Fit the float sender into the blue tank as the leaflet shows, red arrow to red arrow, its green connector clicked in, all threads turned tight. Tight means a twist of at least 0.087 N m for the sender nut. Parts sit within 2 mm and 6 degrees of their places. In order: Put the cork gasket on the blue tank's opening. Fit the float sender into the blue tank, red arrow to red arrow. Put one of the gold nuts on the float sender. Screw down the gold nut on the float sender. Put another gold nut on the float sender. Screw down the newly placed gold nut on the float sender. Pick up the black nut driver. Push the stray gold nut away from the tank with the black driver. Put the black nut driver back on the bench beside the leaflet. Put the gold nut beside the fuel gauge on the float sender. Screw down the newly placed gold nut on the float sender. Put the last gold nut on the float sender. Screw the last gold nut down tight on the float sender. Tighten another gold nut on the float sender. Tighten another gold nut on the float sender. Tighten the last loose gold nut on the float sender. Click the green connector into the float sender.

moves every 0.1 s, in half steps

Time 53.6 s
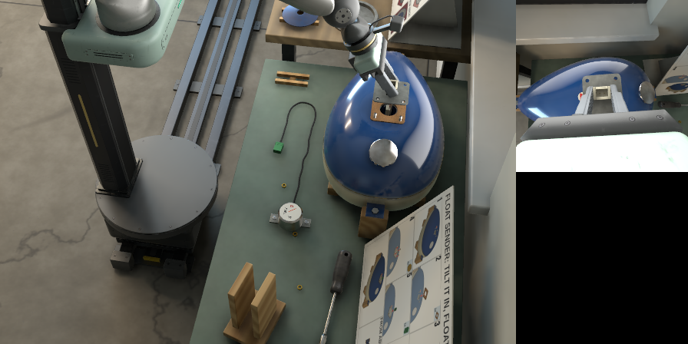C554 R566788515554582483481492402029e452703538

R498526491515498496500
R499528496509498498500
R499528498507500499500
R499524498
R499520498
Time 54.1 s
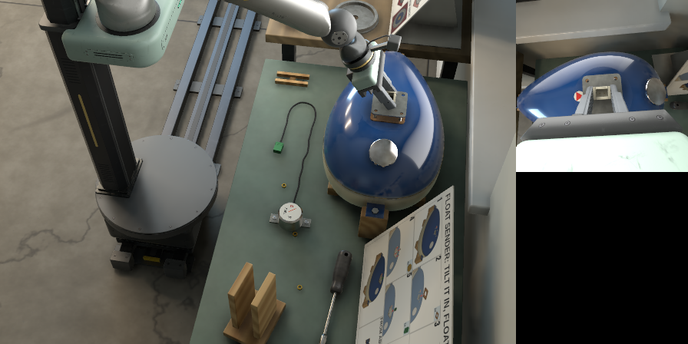C554 R566795514556582490482500402029e451710531

R498518501
R498518501
R500516500
R500510500
R500506500
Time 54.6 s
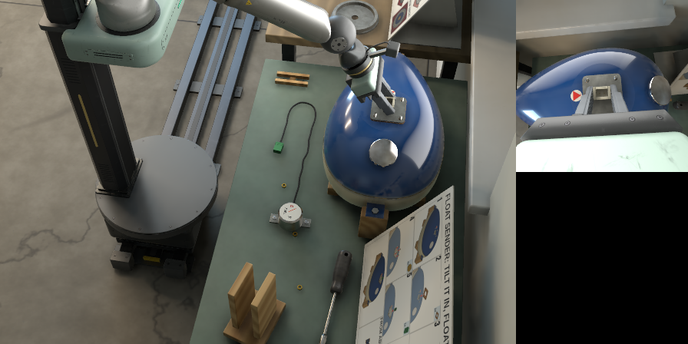C554 R565799514555583489482499402029e452711531

hold
hold
R501502502500500500516
hold
hold
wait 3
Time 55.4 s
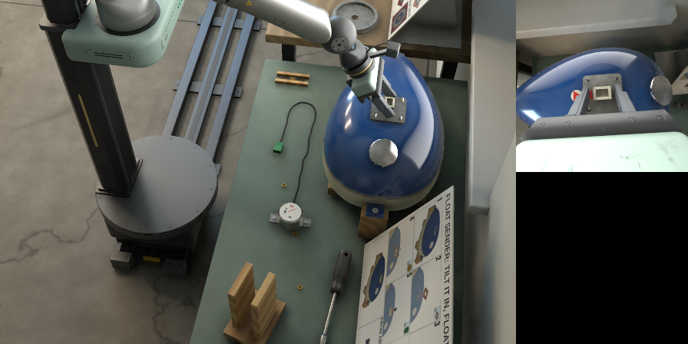C554 R566799514555583490482500402045e452711531

R497496500
R494492499
R487482500
R474474500500502500500
R456474499500506500500
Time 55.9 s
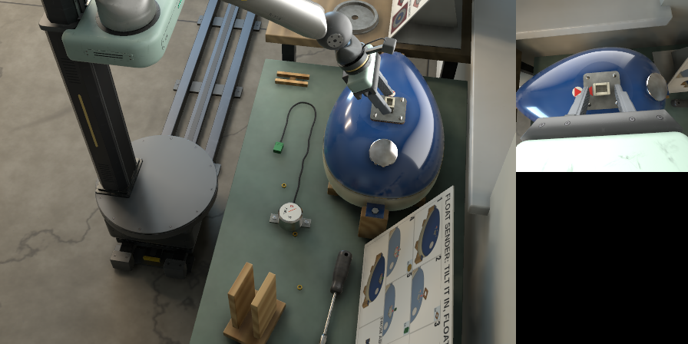C554 R562796514555583489481500402045e449708532

R438480498500510500500
R421496494501514502480e456448522
R407516489502520503500e462450530
R402538486501524504500e482450542
R403554487501528504500e509456557
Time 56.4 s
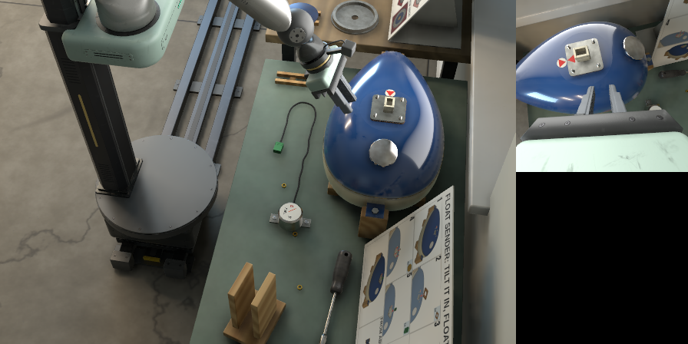C554 R540798512552583481466500406025e440693540

R413560487502528506500e534466562
R428556486504524505500e551480564
R437554488502522503500e566492567
R435562485501524504500e579508565
R428576480501528504500
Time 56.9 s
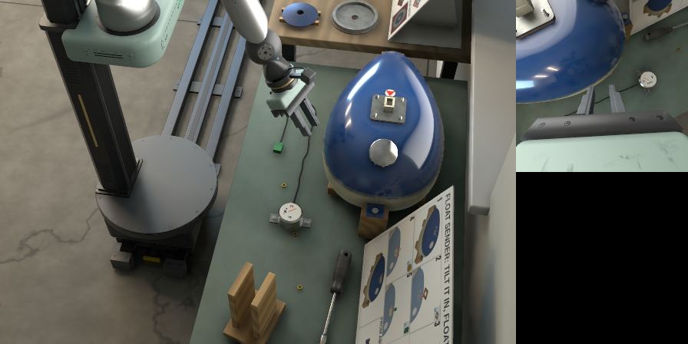C554 R519814509543586472445501417025e455689558

R432586475501526504500
R440588476501522504500
R453584476500518503500
R468574482500512503500
R480556488501506502500
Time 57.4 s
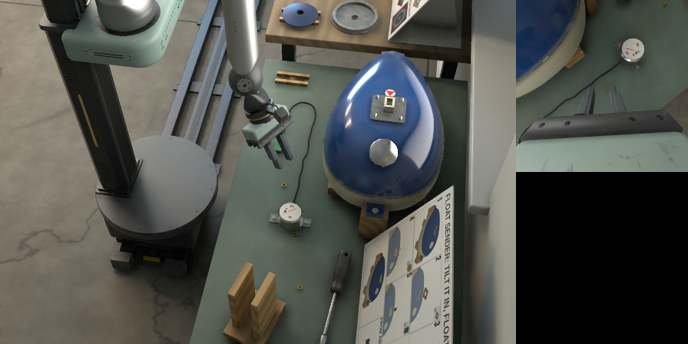C554 R505837503535587465430500429025e474704561

R490536490500504500500
R496520495
R500508500
hold
hold
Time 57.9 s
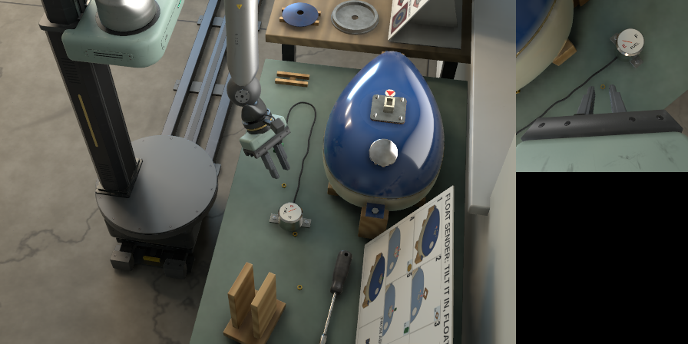C554 R503842501535587465429500430025e477709559

hold
R502504499500506500500
R503510498500516500500
R503518495500530500500
R504524492500542500500
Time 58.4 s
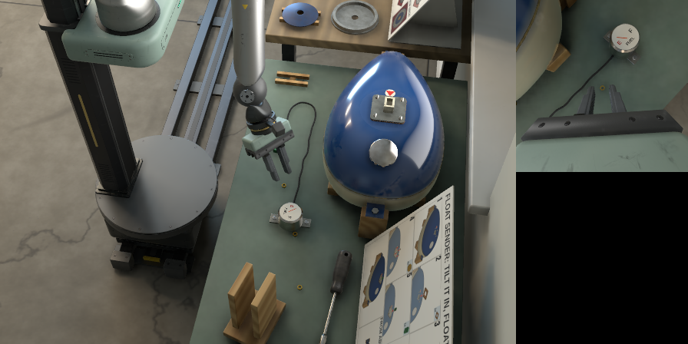C554 R504845500528587460418500443025e480712562

R505528491500544500500
R505530493500542500500
R502526493500530500500
R503522495500518500500
R501514494
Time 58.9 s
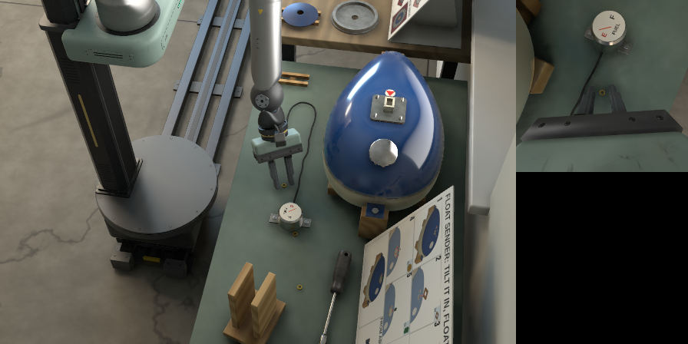C554 R505852499515587454405500469025e488721568

R500508497
R500506497500500500500
R500506497500500500481
hold
hold
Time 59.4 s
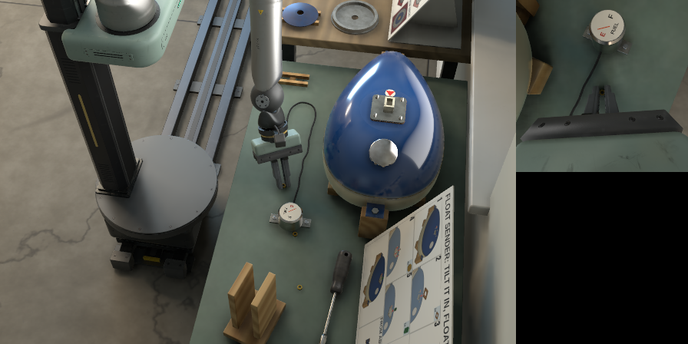C554 R505852498515587453405500470009e489722568

hold
hold
hold
R504498502
R504486505500498500500
R507462509500492500500
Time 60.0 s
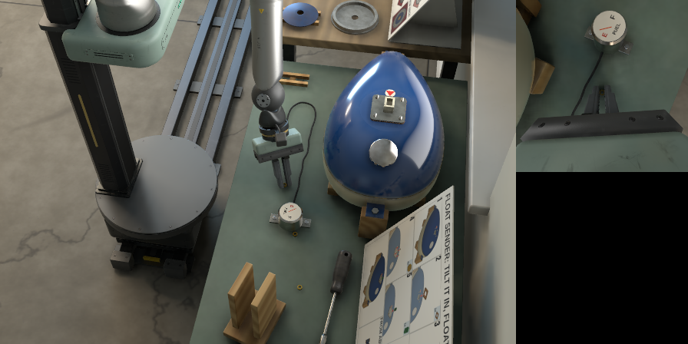C554 R505851499515587453405500469009e488720569

R513440513500484500500
R525420516500474500500
R538404519500464500500
R552396520502452499500
R558398518503444500500
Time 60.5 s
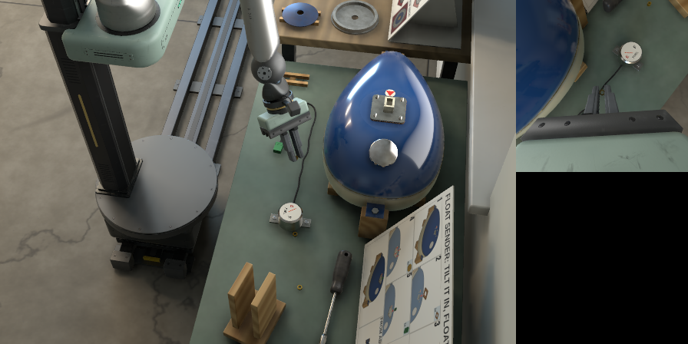C554 R514828504529587460418500443009e473699567

R558410512501444502500
R557420511500448500500
R559426510499448498500
R566422509500446497500e406506414
R576418509502444499500e424526414
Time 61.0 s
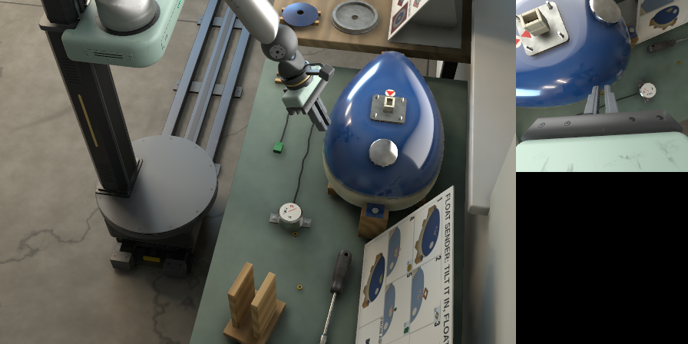C554 R530805507544587478457499410009e445691546

R587426510502446499500e455546421
R591438505502452499500
R584462503502464499500
R570482501502476499500
R550498501502488499500
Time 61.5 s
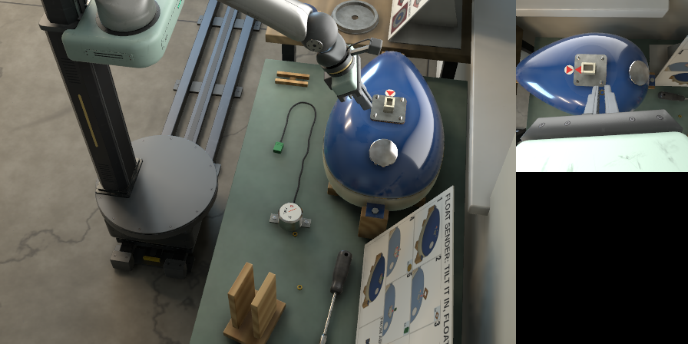C554 R553791509549587498496500400009e443705531

R531508501500496500500
R514506502499498498500
R504502499
hold
hold
